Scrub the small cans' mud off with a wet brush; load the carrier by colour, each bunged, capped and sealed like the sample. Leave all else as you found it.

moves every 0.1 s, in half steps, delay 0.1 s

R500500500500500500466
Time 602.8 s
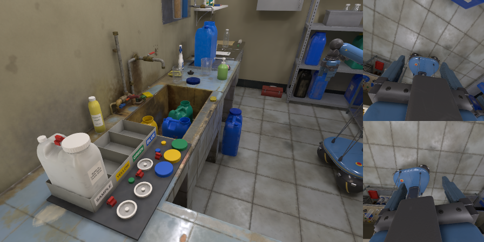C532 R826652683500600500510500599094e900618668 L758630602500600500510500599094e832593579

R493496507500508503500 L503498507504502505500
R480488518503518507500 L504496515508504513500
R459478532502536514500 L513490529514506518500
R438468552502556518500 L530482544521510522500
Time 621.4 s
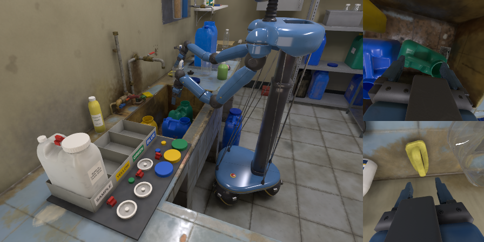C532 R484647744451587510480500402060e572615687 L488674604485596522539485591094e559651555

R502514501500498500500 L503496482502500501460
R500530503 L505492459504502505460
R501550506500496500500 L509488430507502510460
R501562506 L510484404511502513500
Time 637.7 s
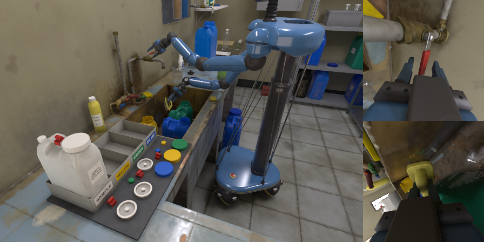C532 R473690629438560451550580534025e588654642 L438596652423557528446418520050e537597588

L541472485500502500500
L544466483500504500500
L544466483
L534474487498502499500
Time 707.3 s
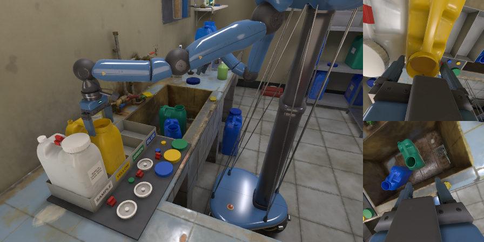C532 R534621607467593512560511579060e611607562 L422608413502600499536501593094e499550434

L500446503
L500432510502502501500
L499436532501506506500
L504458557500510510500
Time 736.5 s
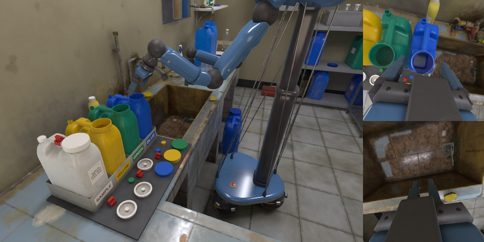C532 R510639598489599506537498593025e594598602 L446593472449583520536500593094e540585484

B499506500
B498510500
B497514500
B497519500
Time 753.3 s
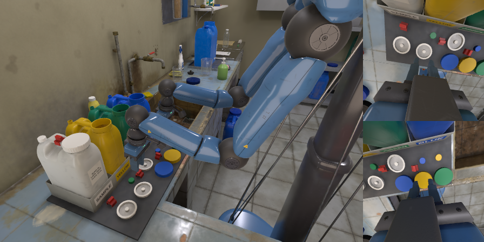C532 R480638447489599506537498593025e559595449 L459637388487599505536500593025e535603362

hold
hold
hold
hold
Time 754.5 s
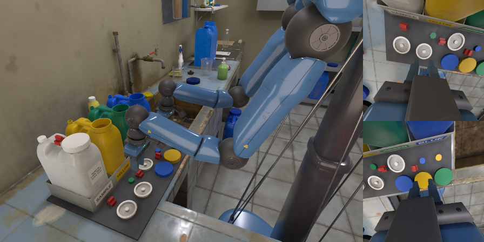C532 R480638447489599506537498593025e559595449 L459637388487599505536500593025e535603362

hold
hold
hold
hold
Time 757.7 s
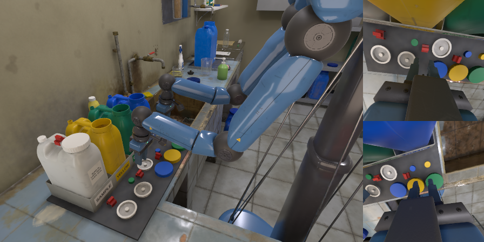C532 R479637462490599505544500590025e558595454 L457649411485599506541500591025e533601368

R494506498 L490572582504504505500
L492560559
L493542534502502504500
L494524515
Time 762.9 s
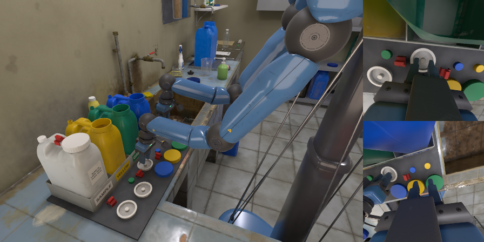C532 R478638463487599504544502590025e558595455 L456666427481598509544500590025e529598376

R502500558483506530500 L493540503
R503500551484506526500 L494532501
R500500534490506517500 L494520501501500498475
R496502516496504509500 L494512501
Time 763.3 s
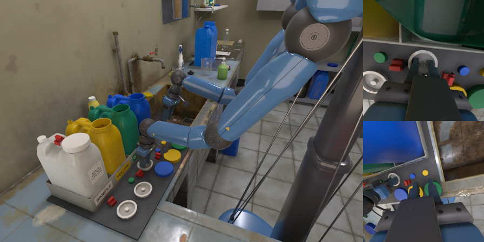C532 R480637474468595494546521586025e569600460 L455672427481598509544500590025e527597377

hold
hold
hold
hold
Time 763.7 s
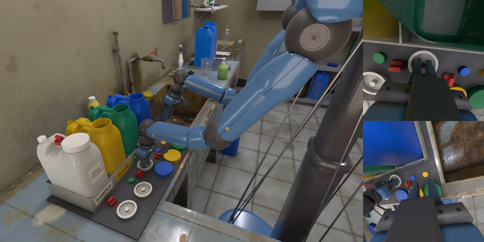C532 R480636475466594493546523586025e571601461 L455672427482598509543500590014e527596378

hold
L494498501
L494482501
L498456503501496496500
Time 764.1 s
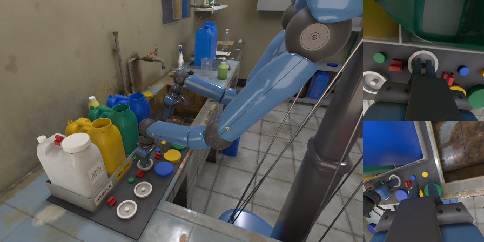C532 R480637476466594493546523586025e571601461 L455671427482598509543500590014e527596377

L503432510504492491500
L509410521510484483500
L513396529516476477500
L512388541519474474500
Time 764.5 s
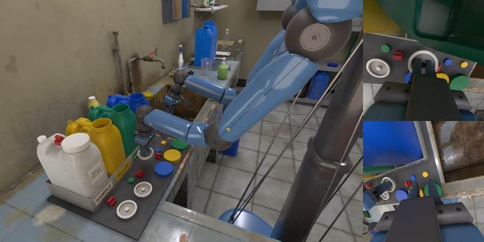C532 R480636475466594493546523586025e571601461 L457653431489598513534491593014e527597377

L512386548521474474500
L509386553521476474500
L506388553522480476500
L499390556518486481500
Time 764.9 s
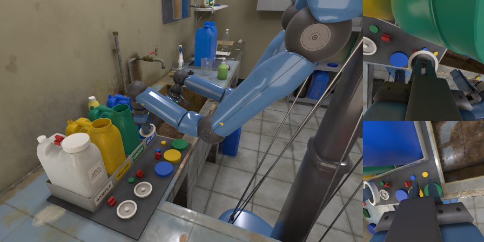C532 R480637475466594493546523586025e571601461 L461627441503596528513472595014e521593380

L495394558515492489500
L487404559510498497500
L476416561501504506500
L460436565488512516500
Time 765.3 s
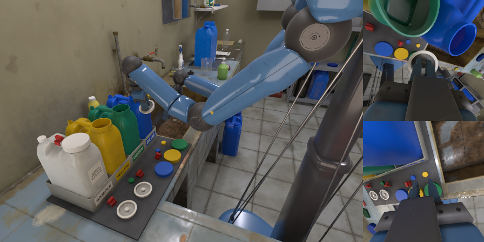C532 R480636475466594493546523586025e571601461 L460604454507593537507462592014e513585386

L447458567477518525500
L439482567469522532500
L437500563464524536500
L450508545469522529500
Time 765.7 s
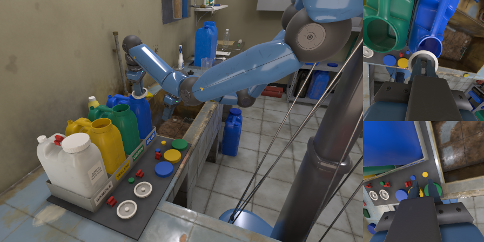C532 R480637475466594493546523586025e571601461 L449596468492598519526483595014e506569401

L466510527478516521500
L480510510
L492506501498502503500
hold
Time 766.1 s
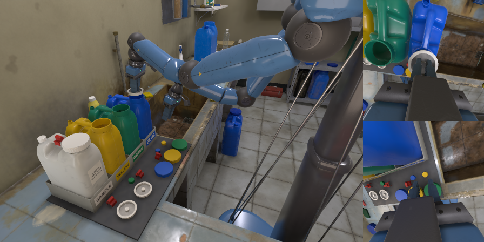C532 R480637476466594493546523586025e571601461 L444596474481598507535500594014e505558410

L494506498
hold
hold
hold
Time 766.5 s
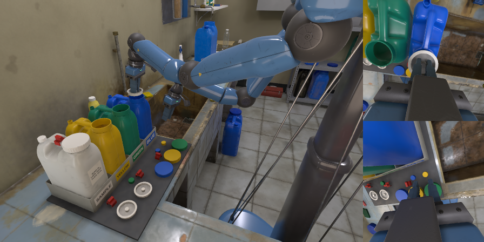C532 R480637475466594493546523586025e571601461 L444596474481598507536500593014e505558410

hold
hold
hold
hold
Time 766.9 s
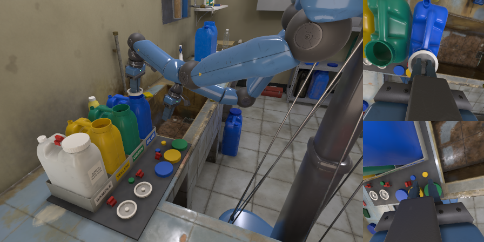C532 R480637475466594493546523586025e571601461 L444596474481598507536500593014e505558410

hold
hold
hold
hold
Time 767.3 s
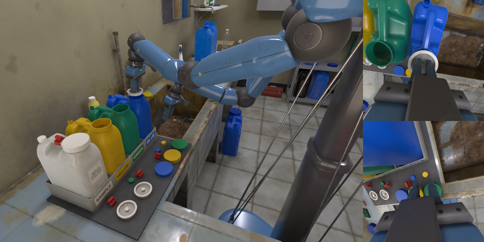C532 R480637475466594493546523586025e571601461 L444596474481598507536500593014e505558410

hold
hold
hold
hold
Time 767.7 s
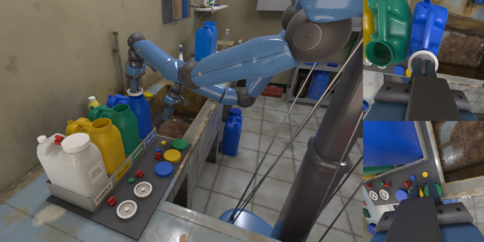C532 R480637475466594493546523586025e571601461 L444596474481598507536500593014e505558410

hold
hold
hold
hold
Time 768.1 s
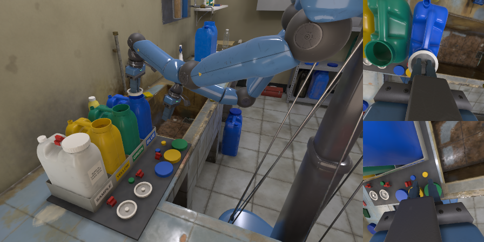C532 R480637475466594493546523586025e571601461 L444596474481598507536500593014e505558410

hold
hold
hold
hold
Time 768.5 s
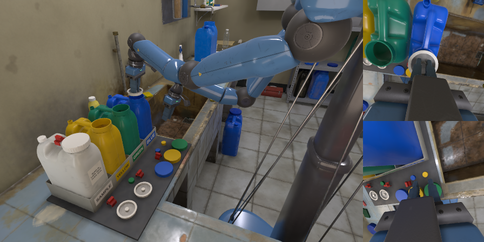C532 R480637475466594493546523586025e571601461 L444596474481598507536500593014e505558410

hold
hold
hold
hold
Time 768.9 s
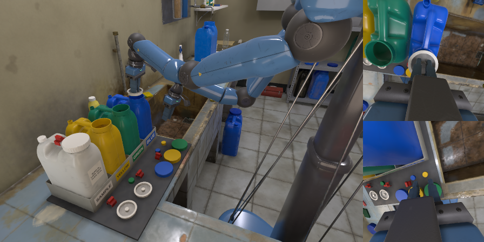C532 R480637475466594493546523586025e571601461 L444596474481598507536500593014e505558410

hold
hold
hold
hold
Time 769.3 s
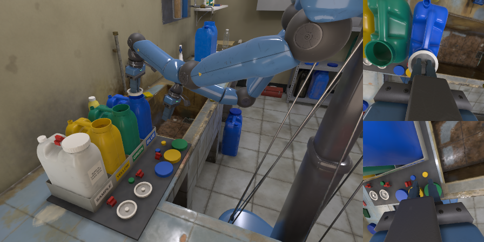C532 R480637475466594493546523586025e571601461 L444596474481598507536500593014e505558410

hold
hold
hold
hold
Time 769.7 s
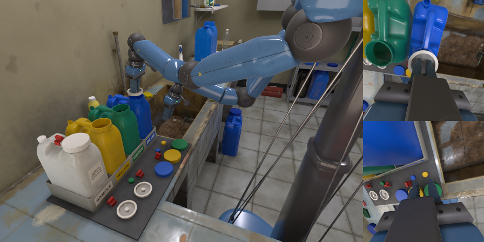C532 R480637475466594493546523586025e571601461 L444596474481598507536500593014e505558410

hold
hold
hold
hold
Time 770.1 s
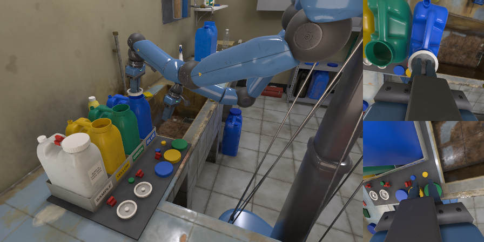C532 R480637475466594493546523586025e571601461 L444596474481598507536500593014e505558410

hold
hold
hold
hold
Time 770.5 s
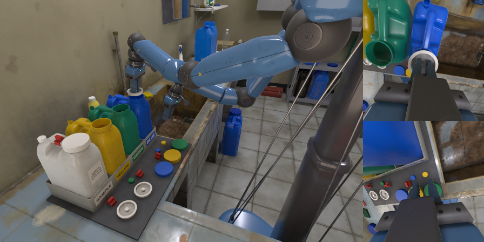C532 R480637475466594493546523586025e571601461 L444596474481598507536500593014e505558410

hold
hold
L494510501
L494516501
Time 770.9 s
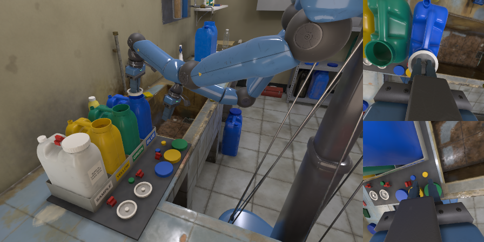C532 R480637475466594493546523586025e571601461 L444596474481598507536500593014e505558410

L497522500
L497528500
L494530501
L496528499
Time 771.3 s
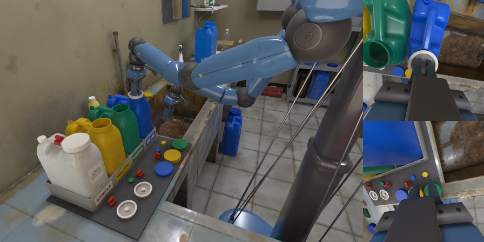C532 R480637475466594493546523586025e571601461 L444601474481598507536500593014e506559410

L496536499
L494548501
R490508503 L493554500
L493556500
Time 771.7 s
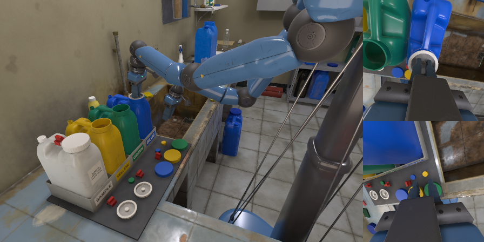C532 R480636475465594493546523586025e571601461 L444604474480598508536500593014e506560410

L493560500
L493564500
hold
hold
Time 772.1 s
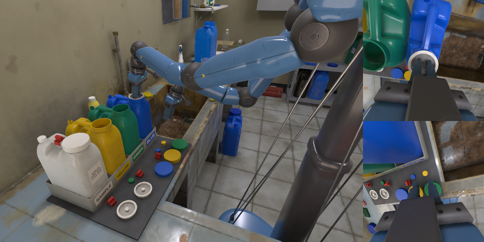C532 R481636475465594494546523586025e571601461 L444604474478597509536500593014e506559410

L493558500
L493550500
L493536500
L493520500
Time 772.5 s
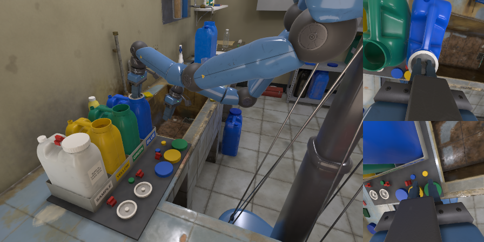C532 R481636475465594494546523586025e571601461 L444604474479597508536500593014e506560410

L493506500
L493494500
L493490500
L496488499
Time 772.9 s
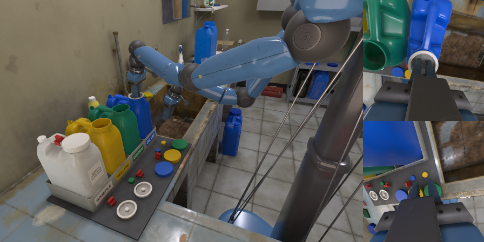C532 R480637476466594493546523586025e571601461 L444603474482598507536500593014e506560410

hold
hold
hold
hold
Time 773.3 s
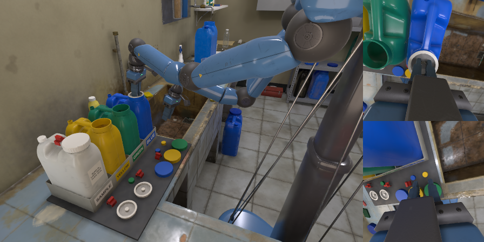C532 R480636475466594493546523586025e571601461 L444602474482598507536500593014e506559410

L494510501
L494516501
L496518499
L496516499500500503513
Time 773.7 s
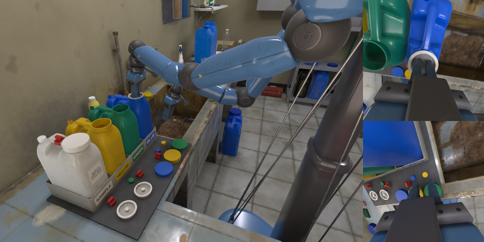C532 R480637476466594493546523586025e571601461 L444603474481598507536500593014e506559410

L496514499500500500500
hold
L493512500
hold
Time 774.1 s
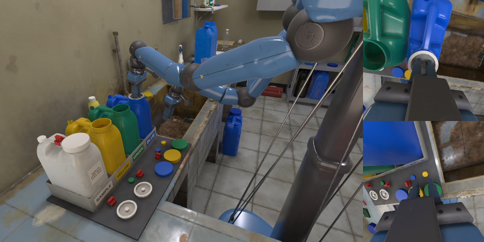C532 R480636475466594493546523586025e571601461 L444604474480598508536500593022e506560410

hold
L494510498
L494500498
L495486496
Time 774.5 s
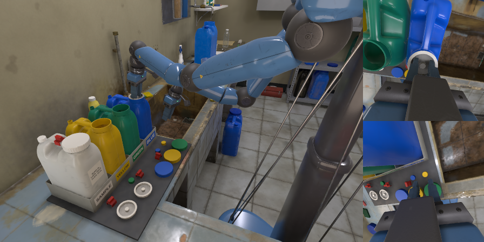C532 R480636476466594493546523586025e571601461 L444604474481598507536500593027e506560410

L498464489501498498500
L504454474502494497500
L514474446505486494500
L524506422509482491500
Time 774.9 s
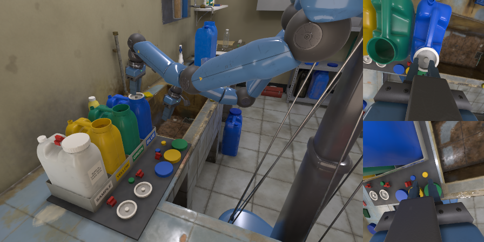C532 R480637476466594493546523586025e571601461 L445595470482598508532498595027e506562408

L526540405509482491500
L522566400509484491500
L518580402505490494500
L515584404
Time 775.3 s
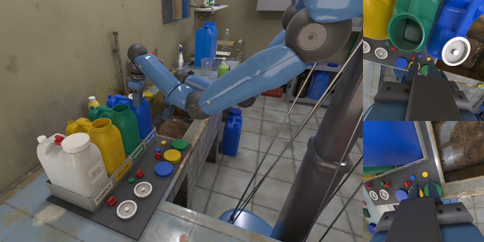C532 R480636475466594493546523586025e571601461 L452604449486598513520490598027e512579395

L511584407
L509584405497502500500
L507586404494506501500
L505586405493506503500
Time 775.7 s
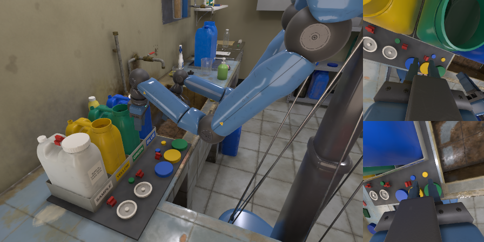C532 R480636476466594493546523586025e571601461 L455622428486598512520491597027e521593380

L502586405495506504500
L503586406495506504500
L504590409494504505500
L505592415494504505500
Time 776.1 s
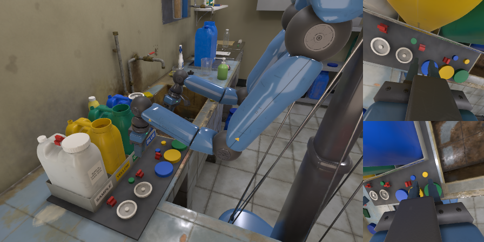C532 R480636475466594493546523586025e571601461 L457640407483598509525495597027e532601368

L504594426495504504500
L502592440495502504500
L500576458
L496552478
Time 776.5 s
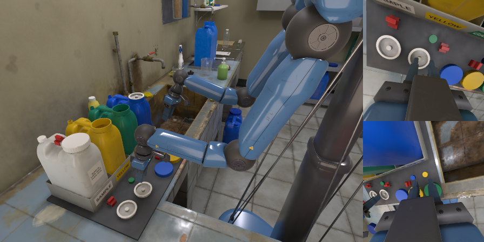C532 R480636475466594493546523586025e571601461 L459659392480598506527499596027e541604362

L494528491
L496512499
hold
hold
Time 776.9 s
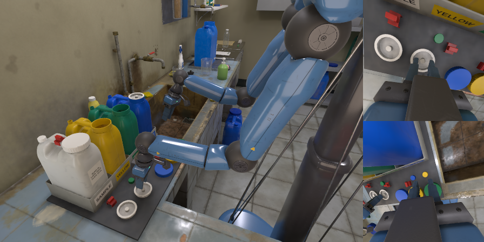C532 R480637476466594493546523586025e571601461 L459663390480598506527500596027e542605361

L496518499498502499500
L497532498
L497540500
L497542500
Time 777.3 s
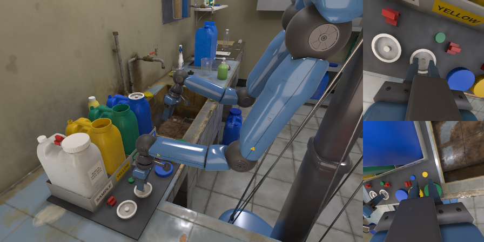C532 R480636476466594493546523586025e571601461 L459667390480598505527500596027e542605361

L496534499
L496522499500500500473
hold
hold
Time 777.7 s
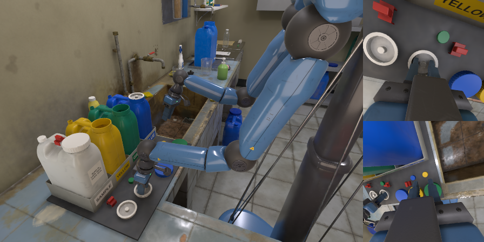C532 R480637476466594493546523586025e571601461 L459672390480598505527500596027e541605361

L494508501
hold
hold
L496506499
